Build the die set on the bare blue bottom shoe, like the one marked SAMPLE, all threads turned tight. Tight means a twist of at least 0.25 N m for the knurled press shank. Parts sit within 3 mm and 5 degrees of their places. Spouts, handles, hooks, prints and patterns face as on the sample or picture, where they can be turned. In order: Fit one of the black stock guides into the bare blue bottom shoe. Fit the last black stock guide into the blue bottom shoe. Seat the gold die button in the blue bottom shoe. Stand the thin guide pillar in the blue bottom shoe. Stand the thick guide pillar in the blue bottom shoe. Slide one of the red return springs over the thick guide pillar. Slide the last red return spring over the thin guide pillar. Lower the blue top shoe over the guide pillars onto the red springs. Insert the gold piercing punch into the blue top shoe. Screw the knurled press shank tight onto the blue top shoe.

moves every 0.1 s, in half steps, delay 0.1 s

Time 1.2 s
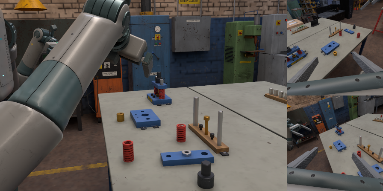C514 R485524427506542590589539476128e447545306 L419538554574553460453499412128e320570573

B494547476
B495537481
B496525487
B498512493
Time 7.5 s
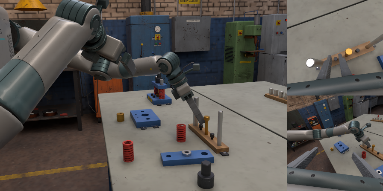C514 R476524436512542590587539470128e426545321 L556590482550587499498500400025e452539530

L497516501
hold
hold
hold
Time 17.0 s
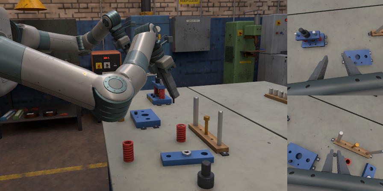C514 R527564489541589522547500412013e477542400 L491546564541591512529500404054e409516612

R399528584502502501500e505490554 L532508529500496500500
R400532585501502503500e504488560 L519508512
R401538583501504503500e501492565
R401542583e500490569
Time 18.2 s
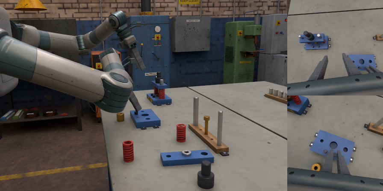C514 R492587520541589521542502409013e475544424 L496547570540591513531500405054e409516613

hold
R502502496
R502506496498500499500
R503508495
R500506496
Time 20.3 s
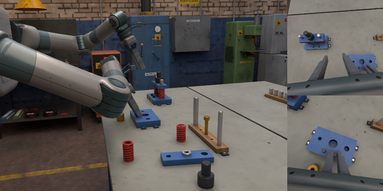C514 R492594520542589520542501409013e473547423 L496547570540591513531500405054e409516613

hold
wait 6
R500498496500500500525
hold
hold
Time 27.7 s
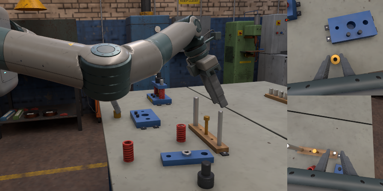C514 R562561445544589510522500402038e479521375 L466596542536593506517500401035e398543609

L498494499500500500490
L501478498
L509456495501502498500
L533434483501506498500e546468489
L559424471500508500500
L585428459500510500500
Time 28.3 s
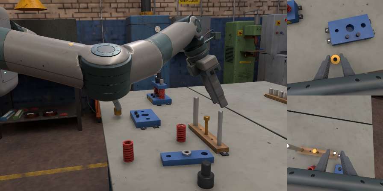C514 R562561446544589510522500402038e479521375 L468590541536593506516500401035e401541609

L602438452500512500500
L613456446499512497500
L613472446499512497500
L602500452499510497500
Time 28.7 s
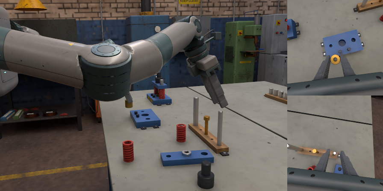C514 R562562445544589510522500402038e479521375 L484580534535593503509500400035e416536601

L581524462499508497500
L552542476501506498500
L526546488
L506534496500504500500
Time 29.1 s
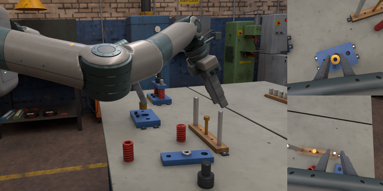C514 R562562445544589510522500402038e479521374 L500582527536593501504500400035e425537592

L498516499498502499500
hold
hold
hold
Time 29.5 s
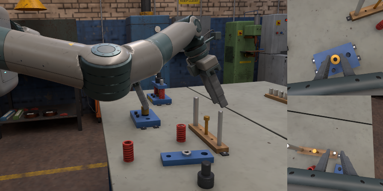C514 R562561445544589510522500402038e479521374 L501587526536593500503499400035e424539592

R506518501500502500500 L497502501
R512540504 L496506503
R512564504 L496510503
R505572503 L497512501
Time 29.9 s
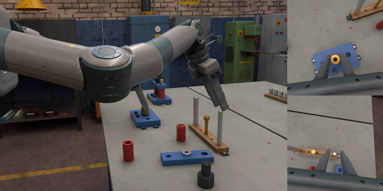C514 R563566446544589510521500402038e479522375 L501588526536593500503499400035e424539592

R501566503501500498500 L497516501
R497552501 L497520501
R498528499 L497528501
R498514499 L497534501499500502500
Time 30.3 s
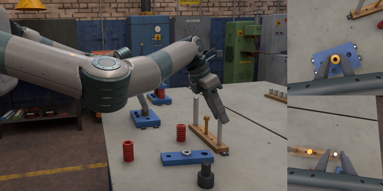C514 R564576446545589510521500402038e478528376 L501590527537593500503499400035e424540592

L497542501
L497548501
L497554501
L497554501
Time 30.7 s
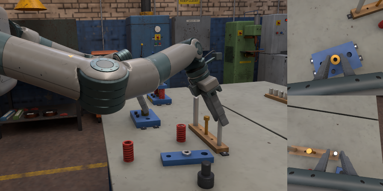C514 R564577446545589510521500402038e478529376 L501592527537593500503499400035e423542592

L497544501
L496532500
L496520500
L496510500
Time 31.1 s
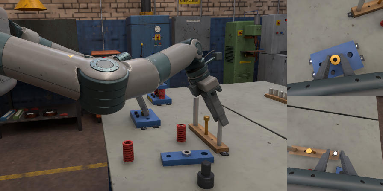C514 R564577446545589510521500402038e478529376 L501595527538593501503500400035e422543591

L496502500
L496496500
hold
hold
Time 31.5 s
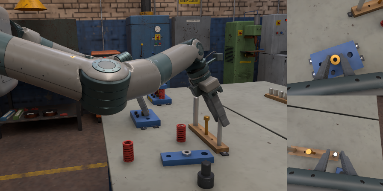C514 R564578446545589510521500402038e478529376 L501595527537593500503499400035e423543591

hold
hold
hold
L496496500499500502511
hold
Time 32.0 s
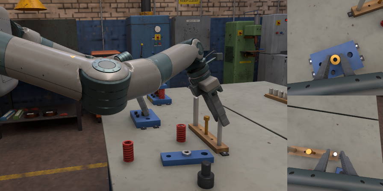C514 R564578446545589510521500402038e478529376 L501595527536593500503499400035e423543591

hold
hold
L498498499
L498488499
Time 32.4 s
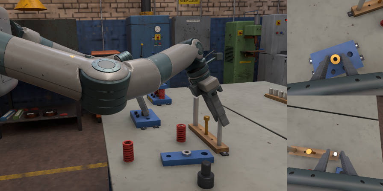C514 R564577446545589510521500402038e478529376 L501594527536593500503499400046e423543592

L498476499
L500466500e510480503
L502464501e513478502
L502474501
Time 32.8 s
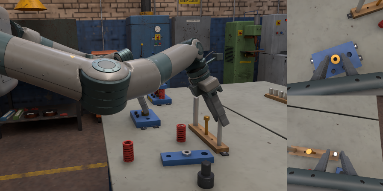C514 R564578446545589510521500402038e478529376 L501591527536593500503499400046e423541592

hold
hold
hold
L497498501500500500468
hold
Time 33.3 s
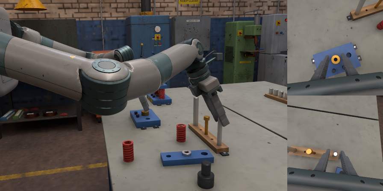C514 R564578446545589510521500402038e478529376 L501588527536593500503499400046e424539592

hold
hold
L498500499
L497510501
L497520501
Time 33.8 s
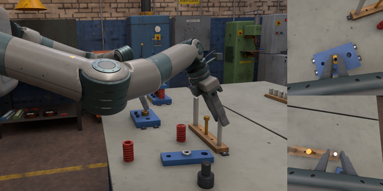C514 R564578446545589510521500402038e478529376 L501588527536593500503499400014e424539592

L497524501
L498524499
L500532500
L500540500
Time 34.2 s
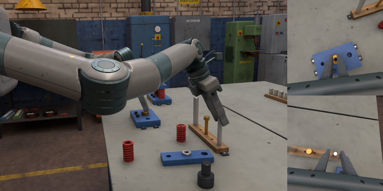C514 R564577446545589510521500402038e478529376 L501590527536593500503499400014e424540592

L499546502
L499548502
L499550502
L499548502
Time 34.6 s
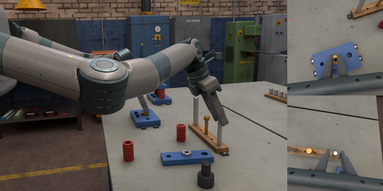C514 R564577446545589510521501402038e478529376 L501591527537593500503499400014e423541592

L499534502
L499520502
L496502503
L496488503
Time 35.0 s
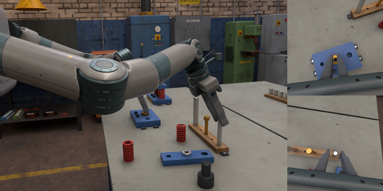C514 R564578446545589510521500402038e478529376 L501591527536593500503499400014e424541592

L497484501
hold
hold
hold
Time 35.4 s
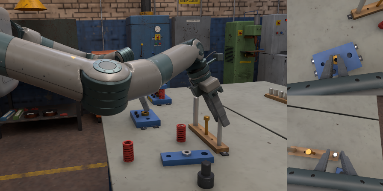C514 R565578446545589510521500402038e478529376 L501590527535594500503499400014e424540592

R497498501
hold
hold
R497498501500500500462 L497498501500500500528
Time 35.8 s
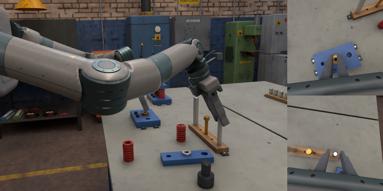C514 R564577446545589510521500402038e478529376 L501589527536593500503499400014e424540592

hold
hold
hold
R497496501 L497496501
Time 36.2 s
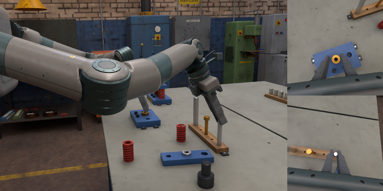C514 R564577446545589510521500402014e478529376 L501589527535594500503499400042e424540592

R497480501 L496482513501498498500
R496462503500498500500 L493466532501494498500
R488448516500496500500 L491444563501488498500
R472444535500494500500 L489430586499484497500
R453450564500490500500 L487420603500480496500
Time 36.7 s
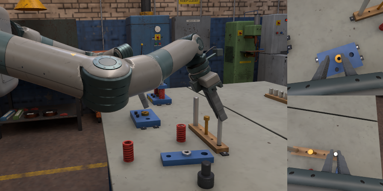C514 R564573446544589510522500402014e478527376 L501585532536593501506499400042e422537595

R437456587501486498500 L486418611502480496500
R427466602500484500500 L486420614502480496500
R422472609500482500500 L488422615501480498500e458448549
R423476611500482500500 L488424615501478498500e457448546
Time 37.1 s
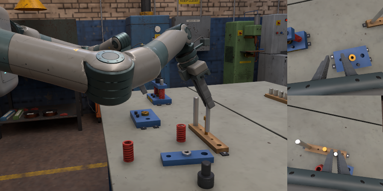C514 R555566459544589513529500404014e480525380 L499572550538592506517499401042e415530605

R421478611500482500500 L490426615502478496500
R421482611500482500500 L492426616502478496500
R421484611500482500500 L494428617502478496500
R421486611502480501500 L497430619504478497500
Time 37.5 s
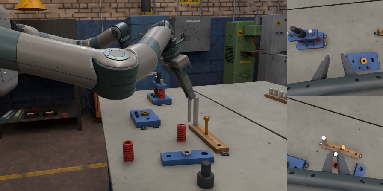C514 R542562478542589518538500408014e482524390 L497559569538592511529499404042e407521613

R421488611502480501500 L501436621504478497500
R422490609502482501500 L509444618504480497500
R422492609500482500500 L515456610502482496500
R420494608500482500500 L524476587502486496500
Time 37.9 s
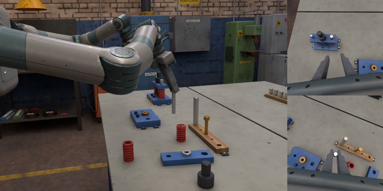C514 R529561497540589523548500413014e483524402 L497548590538591517541500409042e401515617

R419496610500482500500 L526496560503490499500
R420500608502482501500 L522504528503494499500
R422502609502482501500
R421506606503482499500
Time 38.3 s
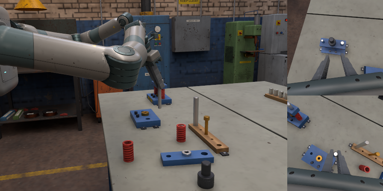C514 R515561516537589526557500418014e483524417 L502547603537591520547500412042e401513617

R421510606501482498500
R427522598501482498500 L496498498
R436532584500484500500
R457540555
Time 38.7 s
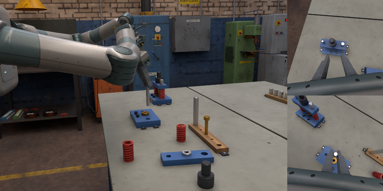C514 R503563535535589530566500425014e480525432 L502547603537590520548500412042e401513617

R475540528502494501500
R489528508
hold
R497502496
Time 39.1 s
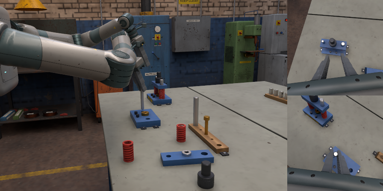C514 R497570543533589532569501428014e477529438 L502547603537590520548500412042e401513617

hold
hold
hold
hold
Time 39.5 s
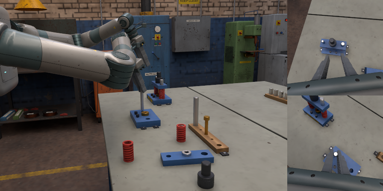C514 R497571543533589532569501428014e477529437 L502547603538590520548500412042e401513617

hold
R500494496 L498496495
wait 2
R498496495
hold
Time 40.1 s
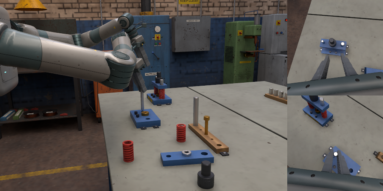C514 R497570542533589532569501428014e477529437 L502547603537590520548500412042e401513617

hold
hold
R497502496498500499500
R497506496
R497510496
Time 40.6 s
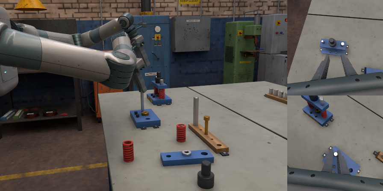C514 R497571542533589532569500428014e477529437 L502547603538590520548500412042e401513617

R499512497
R499516497
R499522497
R499530497
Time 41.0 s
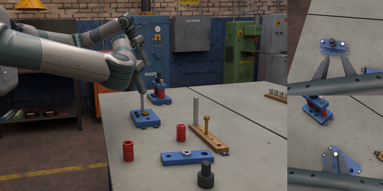C514 R497573542533589532569500428014e477530437 L502547603538590520548500412042e401513617

R499538497
R499546497
R501554498
R501562498
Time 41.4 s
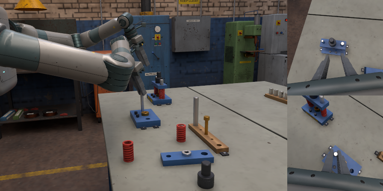C514 R497574542534588532569500428014e476531437 L502546602538590521548500412042e402513617

R503564499
R501556498
R501544498
R499528497
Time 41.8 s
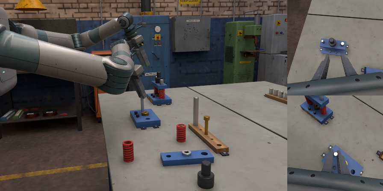C514 R497578542534588533569500428014e476533437 L502546603538590521548500412042e402514617

R500514496
R500506496
R497498496
hold
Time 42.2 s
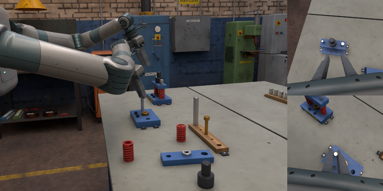C514 R497578542533589532569500428014e476533437 L502547603537590520548500412042e402514617

R497496496
hold
hold
hold
R497498496499500502540
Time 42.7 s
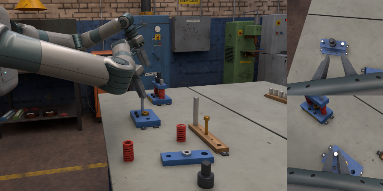C514 R497578542533589532569500428014e476533436 L502547603538590520548500412042e401513617

R497498496499500502540
R497498496499500502530
hold
R499494497
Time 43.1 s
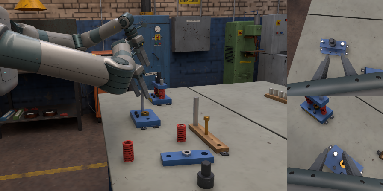C514 R497578542533589532569500428056e476533437 L502546603538590520548500412042e401513617

R499476497
R498452495500502500500 L499496493
R495430482498504499500 L504494478500502500500
R494420462498508499500 L512492457500506500500
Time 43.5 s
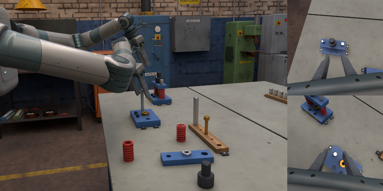C514 R497575542533589532569500428056e476531437 L502547603537590520548500412042e401513617

R491426427499512502500 L524492425501510498500
R488442394499516502500 L535494397501516498500
R484460370498518504500 L542498378501518498500
R483476358496518503500 L543502372501520498500
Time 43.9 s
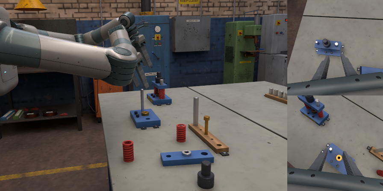C514 R496562532534589529565500424056e480526431 L506546593539590519543500410042e407514614

R482488355496518503500 L542504374501520498500
R481496357496518503500e514484385 L541506375501520498500
R479504356496518503500e511478378 L544506374499522497500
R480506354496518503500e508460370 L545508373499522497500
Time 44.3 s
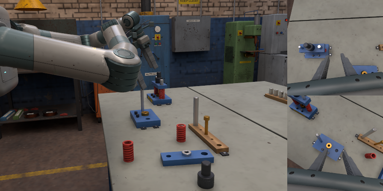C514 R494559509536590525557500417056e483526413 L513547572541590515532500405042e419515606

R478512353498518504500e497472369 L547508374500522496500
R479514356498520504500e489486372 L547508374502520496500
R479520356498520504500e479504376 L546510375502520496500
R478522358498518504500 L546510375499520497500
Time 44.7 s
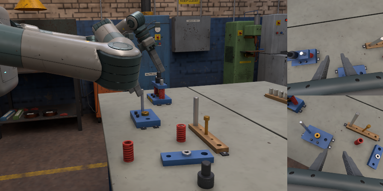C514 R491561485538590520547500412056e483521391 L522549551544589509520500402042e430517595

R480526359498518504500 L547512376499522497500
R479528361496518503500 L547514376499522497500
R481532361496520503500 L549514377500522496500
R480538363496518503500 L550514380500520496500
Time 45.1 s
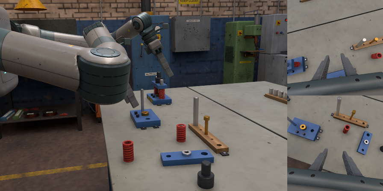C514 R488565461539591516538500407056e477523369 L530551530546589504508500400042e440518582

R479546370498518504500e429510373 L552518381499520497500
R480552381498516504500e427508386 L554520382499520497500
R485554412499512502500 L557524388499520497500
R491552446499508502500 L559526398500520496500
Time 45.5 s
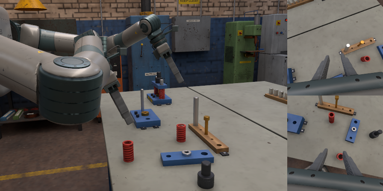C514 R485572438538592511528500404056e466525348 L540554509547588498496500400042e449518567

R495536478 L555528425499516497500
R496518494 L547526454499510497500
L529518481
hold
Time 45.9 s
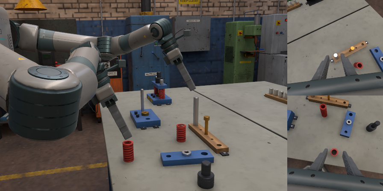C514 R484580431538592510524500403056e460528341 L549559494547588494486500401042e454518553

hold
hold
hold
hold
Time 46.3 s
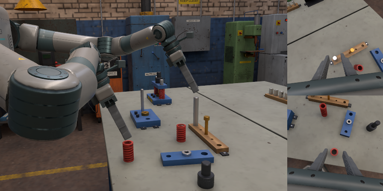C514 R484580431538592509524500403056e460528341 L551560493548588493486500401042e454519551

hold
hold
R497498505 L497498505
R496498507 L496498507
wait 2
